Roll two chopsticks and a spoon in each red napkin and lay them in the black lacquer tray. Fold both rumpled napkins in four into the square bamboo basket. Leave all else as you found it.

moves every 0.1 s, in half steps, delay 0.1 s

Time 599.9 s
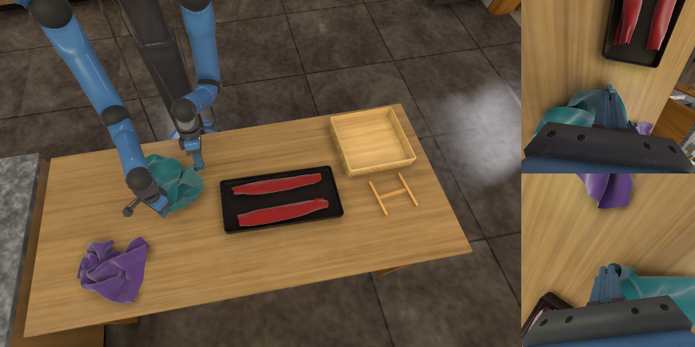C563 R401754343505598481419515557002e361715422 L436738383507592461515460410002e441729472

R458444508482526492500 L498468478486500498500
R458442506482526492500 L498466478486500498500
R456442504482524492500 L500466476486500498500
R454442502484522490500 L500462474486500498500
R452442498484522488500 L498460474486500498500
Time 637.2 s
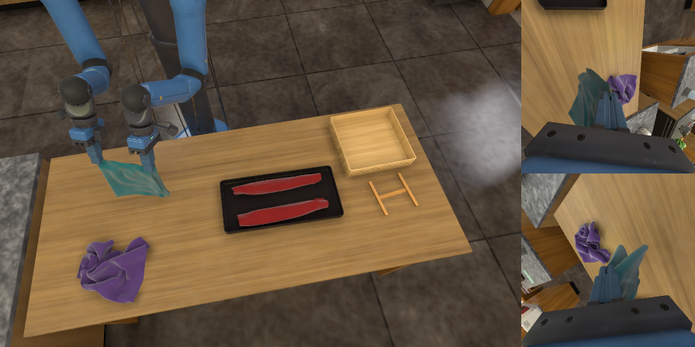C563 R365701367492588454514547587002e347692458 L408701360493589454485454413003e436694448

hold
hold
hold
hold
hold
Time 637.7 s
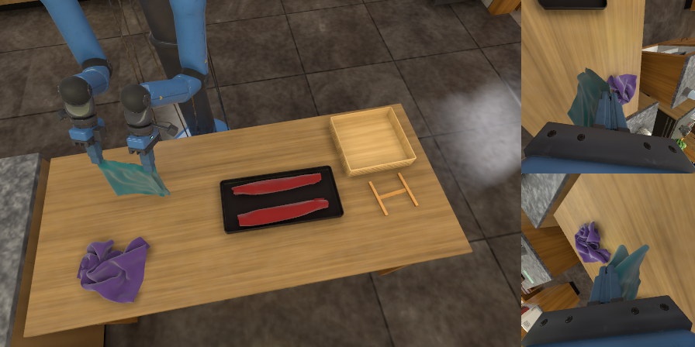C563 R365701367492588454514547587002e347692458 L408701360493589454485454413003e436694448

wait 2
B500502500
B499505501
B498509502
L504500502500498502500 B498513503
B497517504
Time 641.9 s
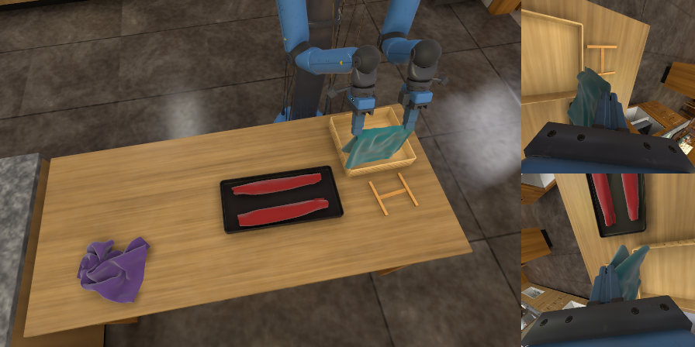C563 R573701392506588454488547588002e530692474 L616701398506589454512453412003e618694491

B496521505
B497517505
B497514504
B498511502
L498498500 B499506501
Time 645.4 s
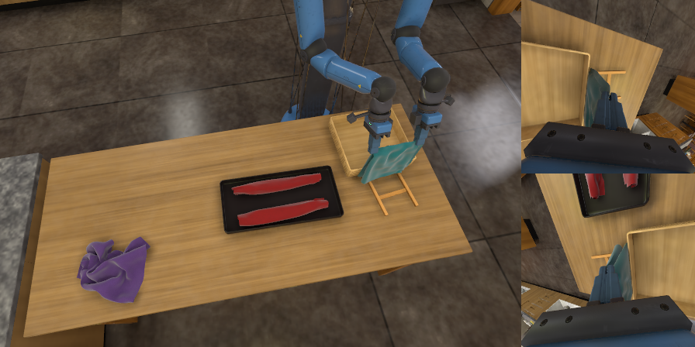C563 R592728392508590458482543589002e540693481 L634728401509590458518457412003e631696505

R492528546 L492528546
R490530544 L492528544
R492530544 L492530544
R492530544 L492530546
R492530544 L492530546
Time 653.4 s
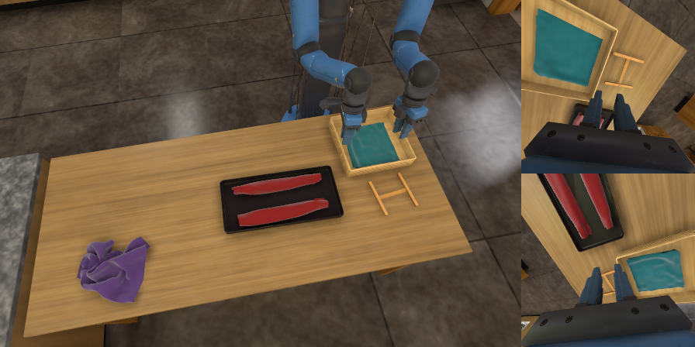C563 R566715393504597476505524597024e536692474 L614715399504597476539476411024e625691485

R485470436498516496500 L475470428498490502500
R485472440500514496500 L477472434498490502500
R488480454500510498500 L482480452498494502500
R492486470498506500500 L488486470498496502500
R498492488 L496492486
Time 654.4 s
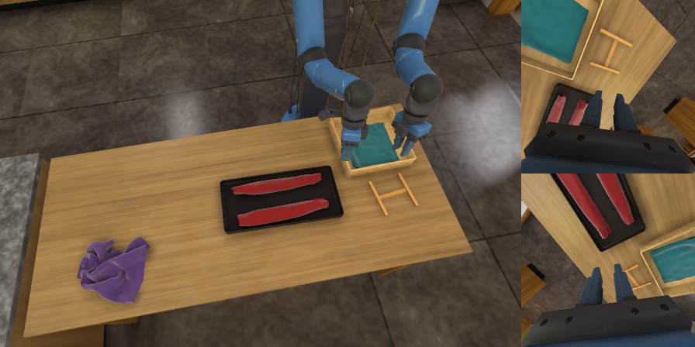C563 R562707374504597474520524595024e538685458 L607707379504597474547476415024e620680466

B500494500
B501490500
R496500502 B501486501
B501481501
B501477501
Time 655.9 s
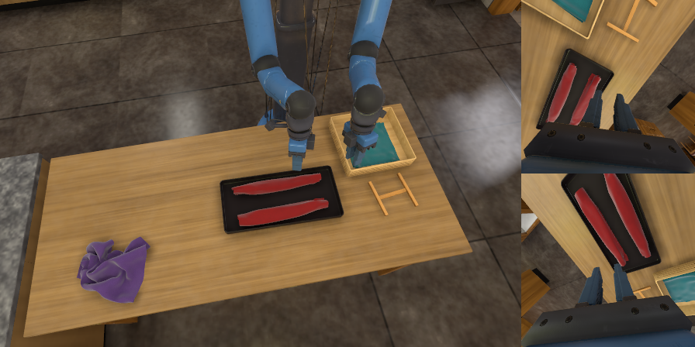C563 R517707365504597475519524595024e490685448 L562707369504597474548476416024e572680457

B502443502
B503441502
B503439502
B503438502
B502437502
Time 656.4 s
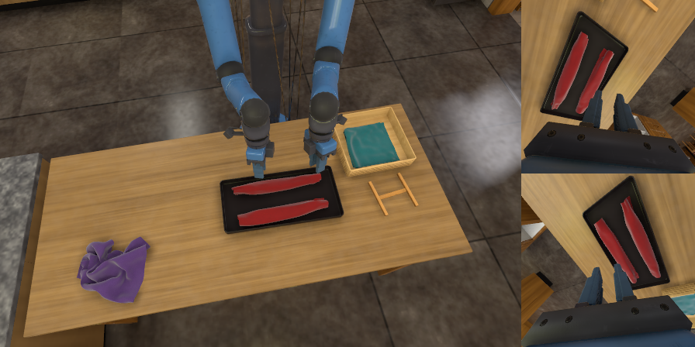C563 R487707358504597475518524595024e458685440 L532707363504597474549476416024e540680450

B502435502
B503435502
B503434502
B503434502
B503434503
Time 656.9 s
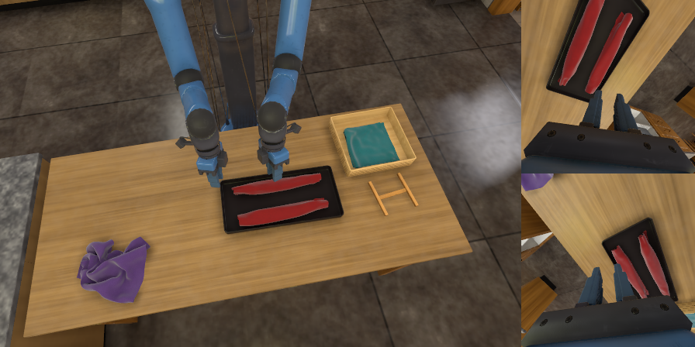C563 R453707350504597475517524595024e423685432 L498707356504597474550476417024e505680443

B503435502
B502436502
B502436502
B503437502
B503439502
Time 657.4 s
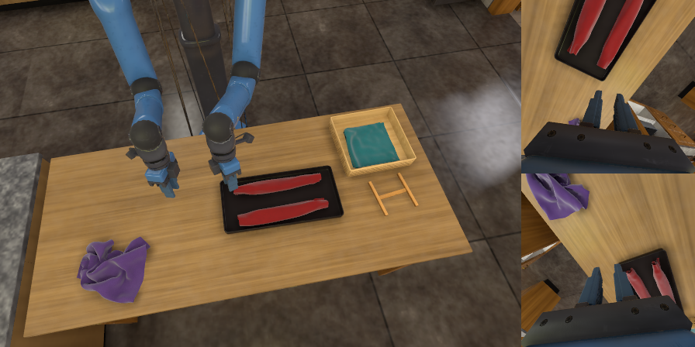C563 R419707342504597475517524596024e389685424 L464707348505597474550476417024e471680435

B502440502
B502442502
B503444502
B503447502
B502450502
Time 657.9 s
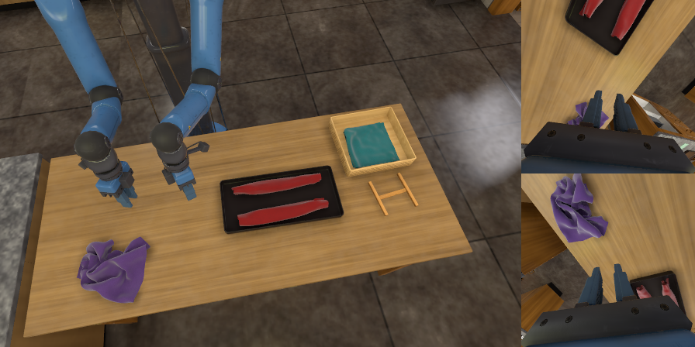C563 R389707335505597475516524596024e359685417 L434707341505597474551476418024e441680428

B502452502
B502455502
B501458501
B501462501
B502465501
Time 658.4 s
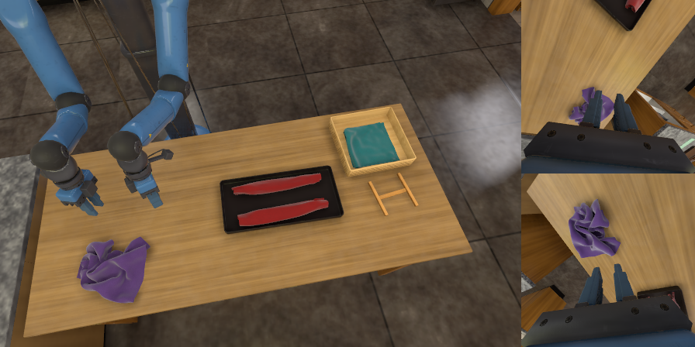C563 R368707329505597475515524596024e340685412 L412707335505597475551476418024e422680424

B502469501
B501473501
B501477501
B501480501
B500484500
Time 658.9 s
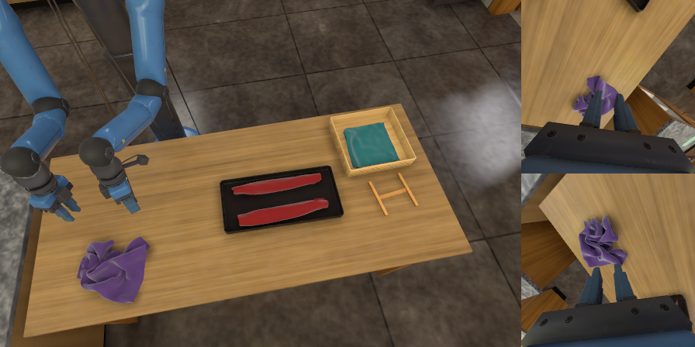C563 R351707325505597475515524596024e323685407 L396707331505597475552476418024e404680419

B500489500
B500493500
hold
hold
hold
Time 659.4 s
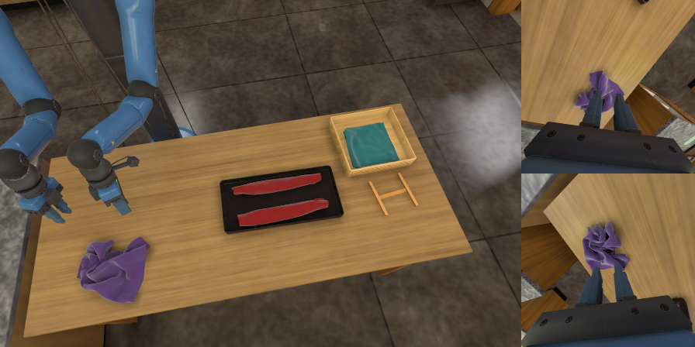C563 R347707324505597475515524596024e319685406 L392707330505597475552476418024e401680419

hold
hold
hold
hold
R500504500 L500504500
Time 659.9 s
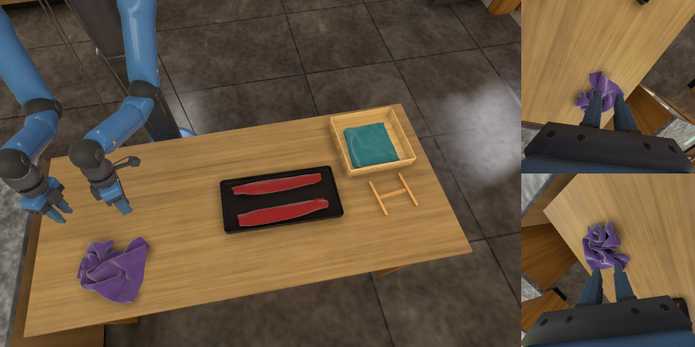C563 R347707324505597475515524596024e319685406 L392707330505597474552476418024e401680419

R502514500e500516500 L502514500e500516500
R502526502e500530500 L502526502e500530500
R500536500e500538500 L500536500e500538500
R500544500e500540502 L498544500e500540502
R498552500e498544504 L498550500e500544504
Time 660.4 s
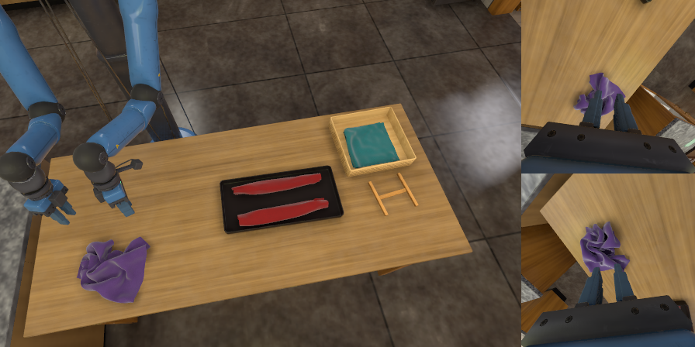C563 R347713324505597475515524596024e319690406 L392713331505597474552476418024e401686419

R498548500e498544502 L500548500e500544502
R500540500e500542500 L500542500e500542500
R502538500e500540500 L500540500e500542500
R502540500e500540500 L500540500e500540500
R500538500e500540500 L500538502e500540500
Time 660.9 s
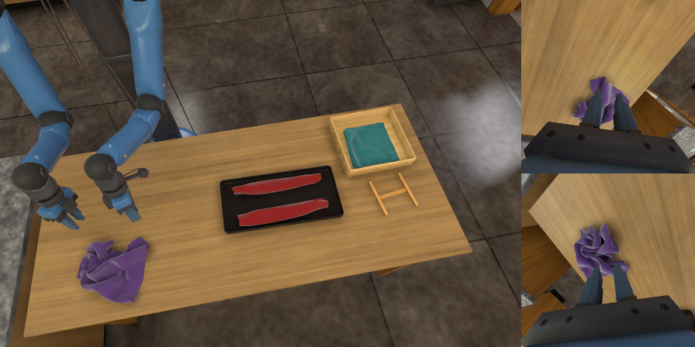C563 R347727324505597475515524596024e319704407 L392727330505597474552476418024e401700419

R500538502e500540500 L500538502e500540500
R500540500e500540500 L500540500e500540500
R500538500e500540500 L500538500e500540500
R500538500e500540500 L500538500e500540500
R500538500e500540500 L500538500e500540500
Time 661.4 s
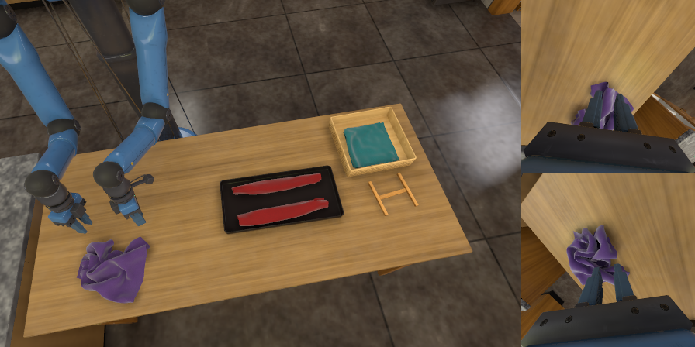C563 R347738324505597475515524596024e319715407 L392738330505597474552476418024e401711419

R500540502e500540500 L500540500e500540500
R500540502e500540500 L500540500e500540500
R500538500e500540500 L500538502e500540500
R500538500e500540500 L500538502e500540500
R500536500e500540500 L500536500e500540498
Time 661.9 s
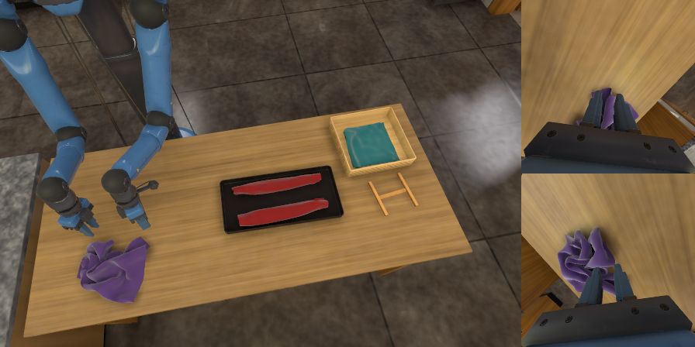C563 R347749324505597475515524596024e319727407 L392749331505597474552476418024e401722419

R500530500e500538496 L500530500e500538496
R500520500e502530496 L500520500e500530496
hold
hold
hold
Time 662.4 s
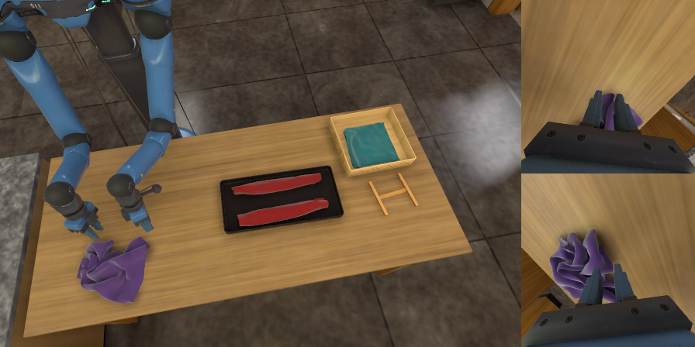C563 R347754324505597475515524596024e319732406 L392755330505597474552476418024e401728419

hold
hold
R494504500500498500515 L496504500502500500515
R488504502502494502500 L488508498504500500500
R480506502502490504500 L478512496506498502500
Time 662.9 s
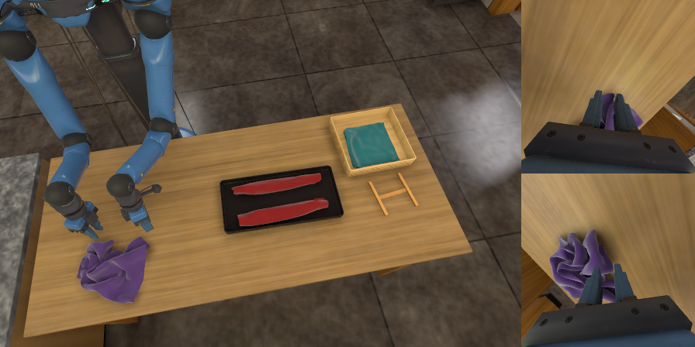C563 R347755324505597475514524596024e319733406 L391755330505597475552476418024e401727418

R472508502504486504500 L472518494510498502500
R466510504504484504500 L468520492512498502500
R466510504504482504500 L466520492512498502500
R464510504504482504500 L466520492512498504500
R464512504504484504500 L466520494512498504500
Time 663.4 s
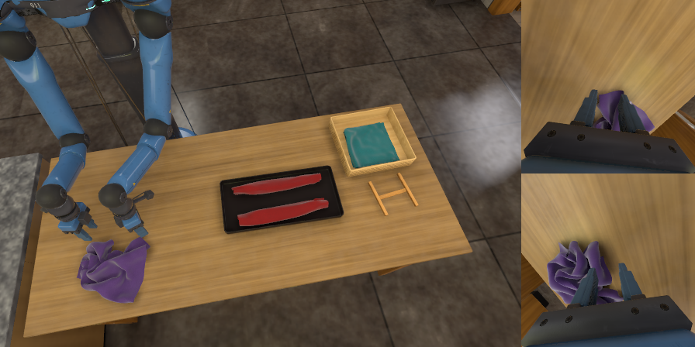C563 R339757325505598479500522598039e316733407 L384760328504599484554485417039e398723413

R466510504504484504500 L468520494510500502500
R470510504504484506500 L470518494510500502500
R478508502504488504500 L476514496508498502500
R486504502502494502500 L486508496
L494502498
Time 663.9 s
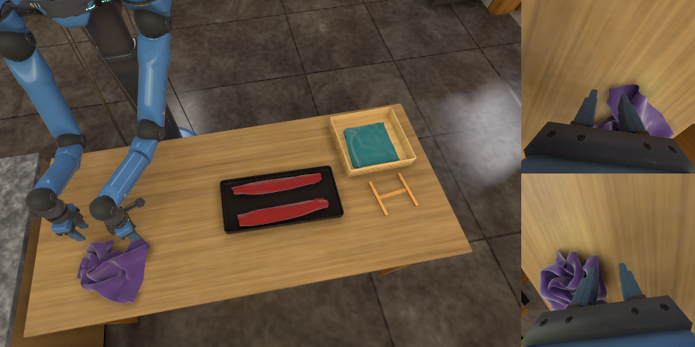C563 R331760325504599483485517597039e313734407 L376765327502600495555495417039e394717407

R498500502500498500500
L500500502
hold
L500502500502500500500
L500504498
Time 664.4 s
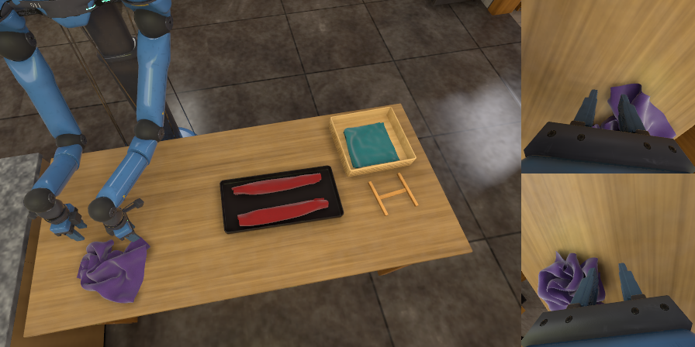C563 R330760326504599483484517597039e313734407 L375766326501600494555495417039e394717407

L500508494502496500500
L500514494504494502500
L498518492504494502500
L498520492502494500500
L500518492502494500500
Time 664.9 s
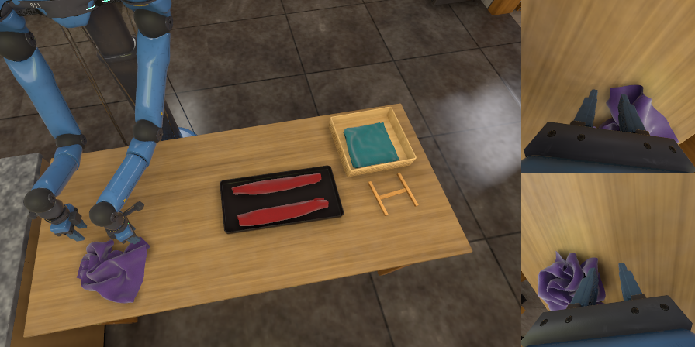C563 R330760326504599483484517597039e313734407 L375769325501600498559498419039e393713403

L504516490502496500500
L508514488502498500500
L508514490
L506514490
L504516494
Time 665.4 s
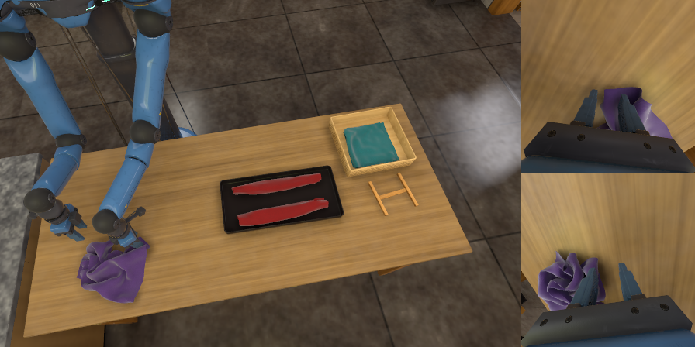C563 R330760325504599483484517597039e313734407 L376774322501600499561499420039e394709400

L502512498
L500506500
hold
hold
hold
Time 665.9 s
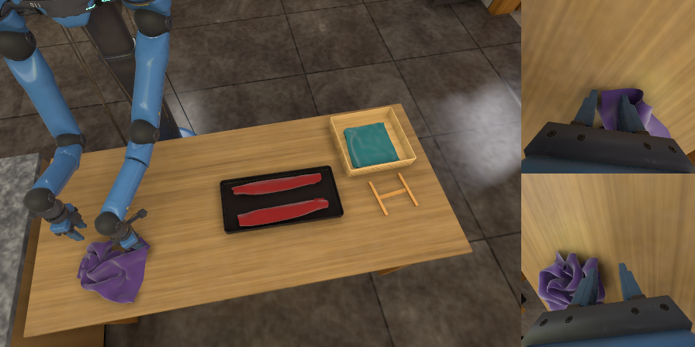C563 R330760326504598483484517597039e313734407 L377775321501600499561499420039e394708399

L500506502500500500497
hold
hold
L500506502502500502497
hold
L500506502502500500497
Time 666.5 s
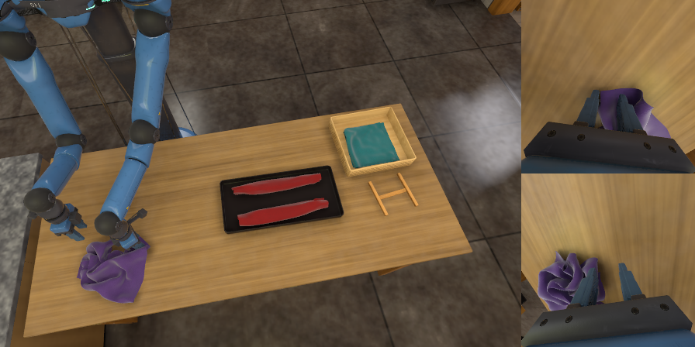C563 R330760326504599483484517597039e313734407 L377775321501600499561499421034e394708399

hold
L500506502500500500497
hold
L500506504502500502497
hold
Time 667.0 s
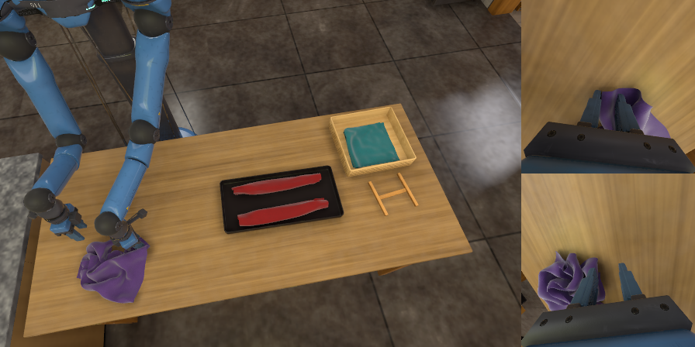C563 R330760326504599483484517597039e313734407 L377775321501600499561498421025e394708399

L500506504500500500497
hold
L498506504502500500497
hold
hold
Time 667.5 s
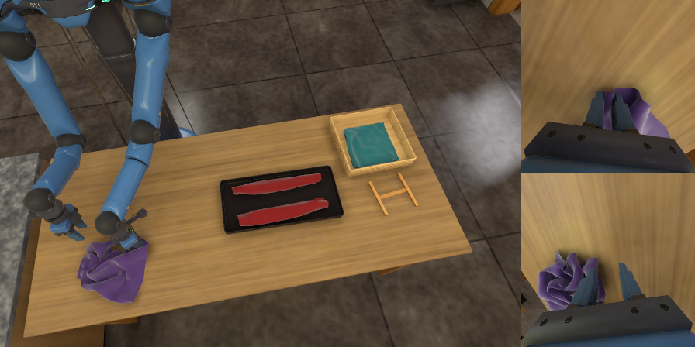C563 R330760326504599483484517597039e313734407 L377775321501600499561498421019e394708399

L500506502
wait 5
L500506502500500500497
hold
hold
L500506502502500502497
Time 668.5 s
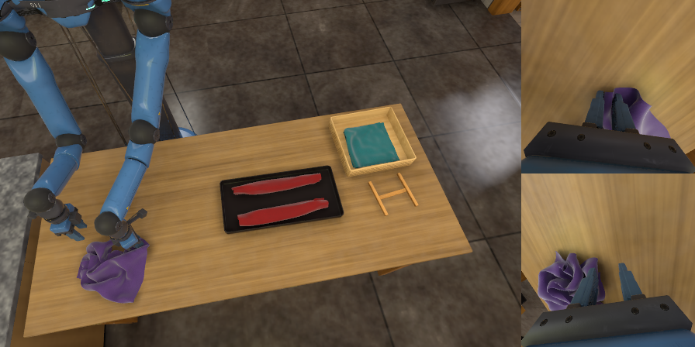C563 R330760326504599483484517597039e313734407 L377775321501600499561498421018e394708399

L498506504502500502497
hold
L500506504500500500497
hold
L500506502502500500497
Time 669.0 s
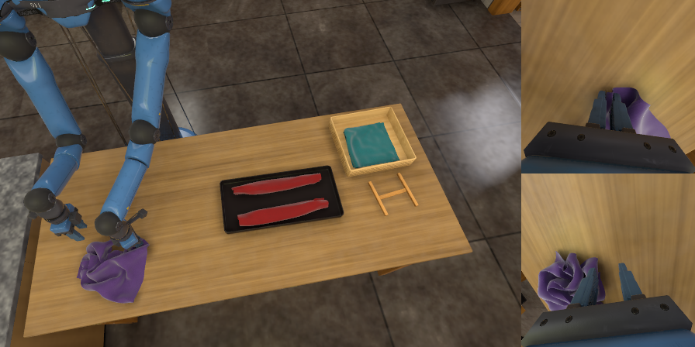C563 R330760326504599483484517597039e313734407 L377775321501600499561498421013e394709399

hold
hold
hold
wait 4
L500506504500500500495
hold
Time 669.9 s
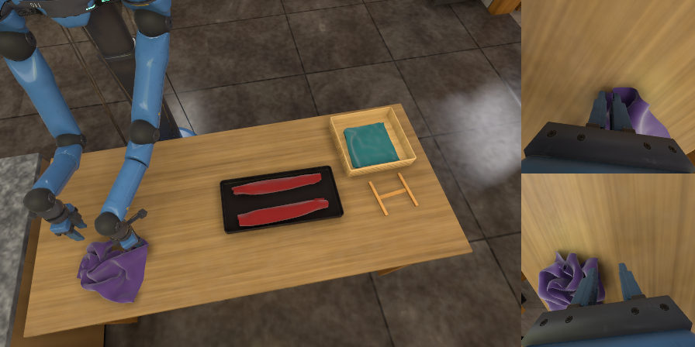C563 R330760326504599483484517597039e313734407 L377775321501600499561499421013e394708399

hold
hold
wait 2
L500506502502500500496
hold
hold
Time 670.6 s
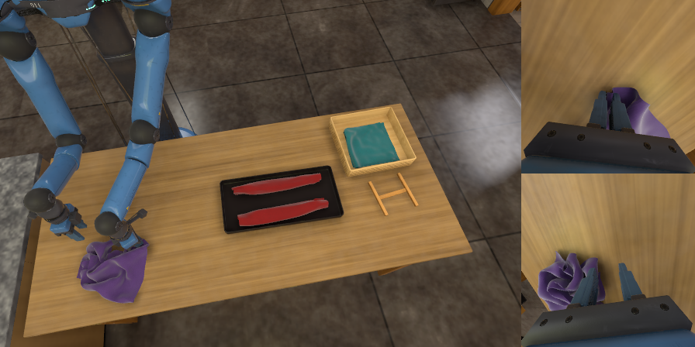C563 R330760326504599483484517597039e313734407 L377775321501600499561499421011e394708399

R504504500 L500504504498502504500
R508508502502500502500 L502502504498504506500
R514514508506500502500 L506500504498506508500
R516516510506498502500 L508498502496508510500
R518518510506498502500 L508494502494508512500
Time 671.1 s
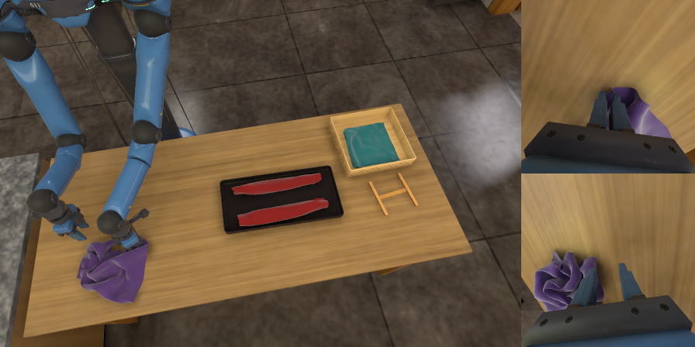C563 R332762326503599485483515597039e313734407 L377775321497600498559500419011e395711401

R518518510506498502500 L508492504494508512500
R518518508508498500500 L508492504496508510500
R518518508508498500500 L508492502496508510500
R518520510506498502500 L506492502494508510500
R516520508506498502500 L506492502494506510500
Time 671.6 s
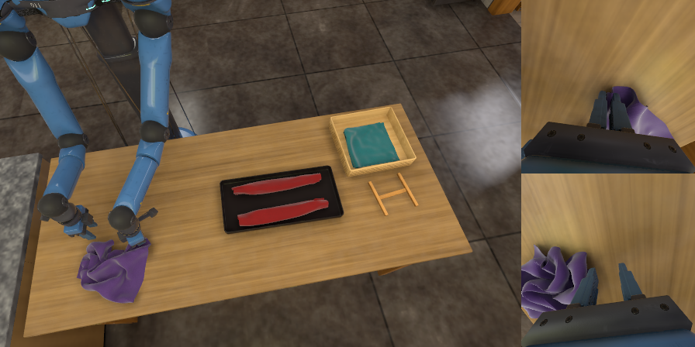C563 R337767329502600492481508598039e315733407 L379773322487599493553501415011e399716405

R514518504506498500500 L506494502496504508500
R514518498506500500500 L504496502498504504500
R512518492506500502500 L500500502500502502500
R510516488506500502500
R506510482
